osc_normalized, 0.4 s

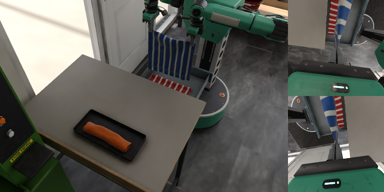R 495 -175 1105, -3 -1 -100, 99 10 -3, 2. L 469 84 1107, -3 -1 -100, -99 -11 3, 3. Base. Camera 1532 536 1941, -54 -39 -75, -59 81 0

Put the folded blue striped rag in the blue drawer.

[-0.224, 0.045, -0.088, -0.005, 0.035, 0.001, 1.00, -0.225, 0.045, -0.088, -0.005, 0.034, 0.000, 0.94, 0.000, 0.000, 0.000]
